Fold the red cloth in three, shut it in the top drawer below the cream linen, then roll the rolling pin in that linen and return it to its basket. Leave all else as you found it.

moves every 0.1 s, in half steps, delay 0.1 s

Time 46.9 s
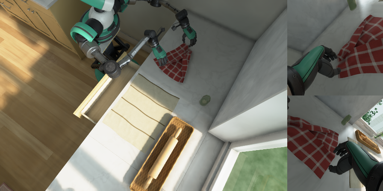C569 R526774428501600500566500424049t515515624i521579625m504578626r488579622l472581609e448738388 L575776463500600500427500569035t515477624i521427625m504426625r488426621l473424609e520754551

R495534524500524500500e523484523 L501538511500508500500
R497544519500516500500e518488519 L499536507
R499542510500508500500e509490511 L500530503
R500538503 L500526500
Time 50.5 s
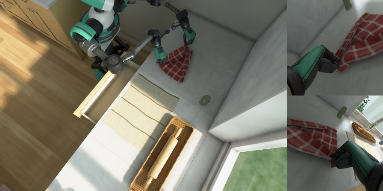C569 R528779429500600500551500414000t515537625i521550626m504549625r488547622l472549609e452732392 L575779464500600500431500573000t515463625i521448626m504451627r488453621l472451610e519754554

R505478497 L486478509
R503488497
L497494503
hold
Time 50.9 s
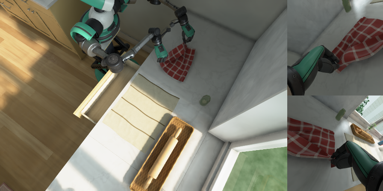C569 R529774428500600500551500414000t515537625i522550625m504548625r488547622l472549609e452729392 L572774466500600500431500573000t515463625i521448626m504451627r488453621l472451610e519753556

hold
hold
hold
hold
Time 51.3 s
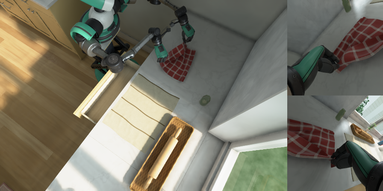C569 R529774428500600500551500414000t515537625i522550625m504548625r488547622l472549609e452729392 L572774466500600500432500573000t515463625i521448626m504451627r488453621l472451610e519753556

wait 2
R502480494500496500500 L500480497500496500500
R508458485498490499500 L500458494498492499500
R514432478497484497500 L501430490497488497500
R517418475497480497500 L501416487498486496500
R518408470498478496500 L501404487498484496500
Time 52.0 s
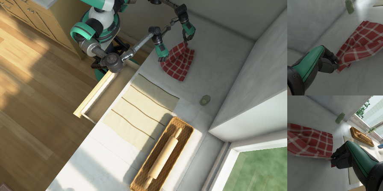C569 R531767426501600499556498417000t515537625i522550625m504548625r488547622l472549609e450726391 L572767465501600499428501570000t515463625i521448626m504451627r488453621l472451610e520750554

R518408470498478496500 L501404487498484496500
R517408472498480496500 L501404487497484497500e509452471
R514406475497480497500 L499404489497484497500
R513404476495482496500 L498402493498486496500
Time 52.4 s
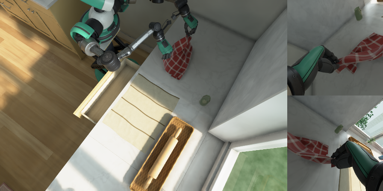C569 R534749420503600498568496427000t515537625i522550625m504548625r488547622l472549609e447718390 L573748462503600498421504561000t515463625i521448626m504451627r488453621l472451610e522742547

R511404481497482497500 L495404493498488496500
R510404482498484496500 L497404495498488496500
R508404485498486496500 L495404496497490497500
R503404487497488497500 L494402498497492497500
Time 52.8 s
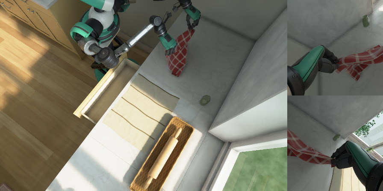C569 R537729416505600496576493436000t515537625i522550625m504548625r488547622l472549609e446711391 L572729461506600497416507553000t515463625i521448626m504451627r488453621l472451610e523732540

R501402490498488499500 L493404499500492497500
R501402493500490497500 L493404499500492497500
R501404493500490497500 L493408499498492499500
R501412493497492497500 L493414499498494499500
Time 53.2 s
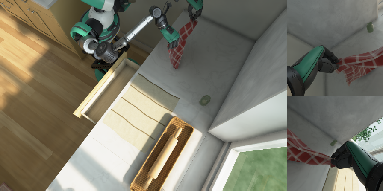C569 R538710413507600496581492442000t515537625i522550625m504548625r488547622l472549609e446703395 L571709460508600496413508548000t515463625i521448626m504451627r488453621l472451610e522720532

R500422494497492497500 L494424500500494497500
R500434494498494499500 L496436502500494497500
R500444494498494499500 L496446502
R500458497 L497458500498498499500
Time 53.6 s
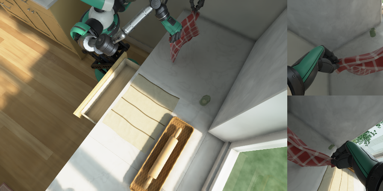C569 R538694412508600495584491447000t515537625i522550625m504548625r488547622l472549609e446696402 L570694460508600496411509545000t515463625i521448626m504451627r488453621l472451610e518709526

R500470497500496497500 L497470500498498499500
R500484500 L498484499
hold
R500498500
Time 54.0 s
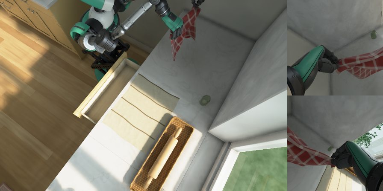C569 R538687411509599495586490449000t515537625i522550625m504548625r488547622l472549609e447693406 L570687460509600496411510543000t515463625i521448626m504451627r488453621l472451610e515704524

hold
hold
hold
hold
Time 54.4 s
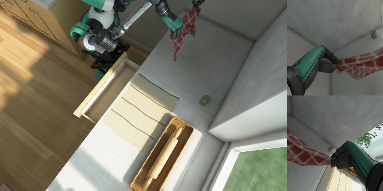C569 R538687411509599495586490449000t515537625i522550625m504548625r488547622l472549609e447693406 L570687460509599496411510543000t515463625i521448626m504451627r488453621l472451610e515704523

hold
hold
hold
hold
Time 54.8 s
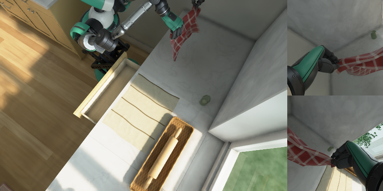C569 R538687411509599495586489449000t515537625i522550625m504548625r488547622l472549609e447693406 L570687460509599496411510543000t515463625i521448626m504451627r488453621l472451610e515704524

hold
hold
hold
hold
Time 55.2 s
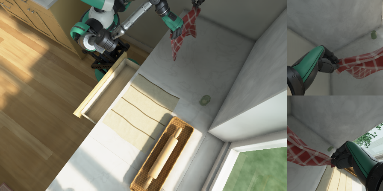C569 R538687411509599495586490449000t515537625i522550625m504548625r488547622l472549609e447693406 L570687460509599496411510543000t515463625i521448626m504451627r488453621l472451610e515704524

hold
hold
hold
hold
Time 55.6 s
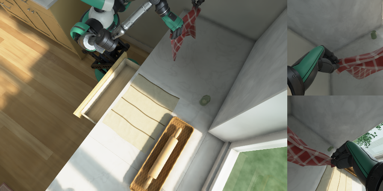C569 R538687411509599495586490449000t515537625i522550625m504548625r488547622l472549609e447693406 L570687460509599496411510543000t515463625i521448626m504451627r488453621l472451610e515704524

hold
hold
hold
hold
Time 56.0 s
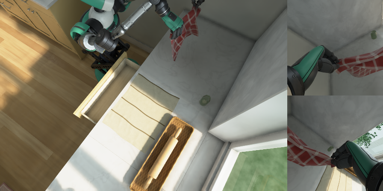C569 R538687411509599495586490449000t515537625i522550625m504548625r488547622l472549609e447693406 L570687460509599496411510543000t515463625i521448626m504451627r488453621l472451610e515704524

hold
hold
hold
hold
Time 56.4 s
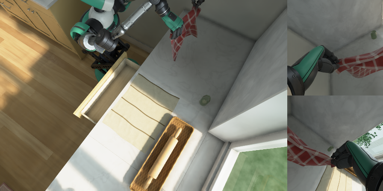C569 R538687411509599495586490449000t515537625i522550625m504548625r488547622l472549609e447693406 L570687460509599496411510543000t515463625i521448626m504451627r488453621l472451610e515704524

hold
hold
hold
hold
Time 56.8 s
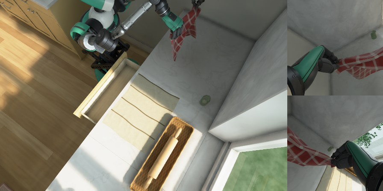C569 R538687411509599495586490449000t515537625i522550625m504548625r488547622l472549609e447693406 L570687460509599496411510543000t515463625i521448626m504451627r488453621l472451610e515704524

hold
hold
hold
hold
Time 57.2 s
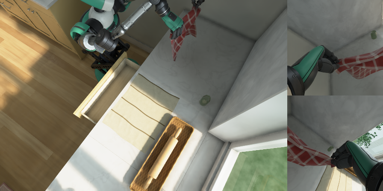C569 R538687411509599495586490449000t515537625i522550625m504548625r488547622l472549609e447693406 L570687460509599496411510543000t515463625i521448626m504451627r488453621l472451610e515704524

hold
hold
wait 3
R501500498 L501500498
R504500498498500499500 L503502497500500497500
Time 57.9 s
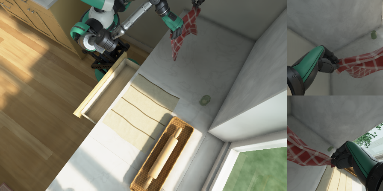C569 R538687411509599495586490449000t515537625i522550625m504548625r488547622l472549609e447693406 L570687460509599496411510543000t515463625i521448626m504451627r488453621l472451610e515704524

R510500495497500497500 L508506494497500495500e505504510
R514500493495500493500 L512510492495500493500
R519500490494500492500 L518512489497500492500
R520498489494500489500 L519514485495500490500
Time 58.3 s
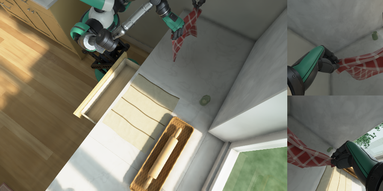C569 R539687411511599494585488449000t515537625i522550625m504548625r488547622l472549609e447693406 L571688459511599495411513543000t515463625i521448626m504451627r488453621l472451610e516705525

R523500486492500488500 L521520482495500488500
R527500484493500486500 L524522481493500486500
R531502482492500485500 L527526478492500485500
R534502482492500485500 L530526478490500484500
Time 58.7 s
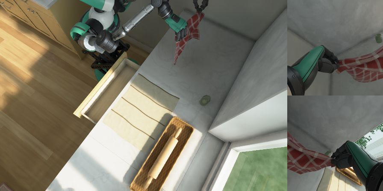C569 R545687408519597489584478450000t515537625i522550625m504548625r488547622l472549609e447694405 L576692455520598491412522543000t515463625i521448626m504451627r488453621l472451610e518709526

R536502481490502484500 L531530477492500482500
R537502482490502484500 L532530475492500482500
R537502482489500482500 L531532474492500482500
R536502481489500482500 L532532475490500484500
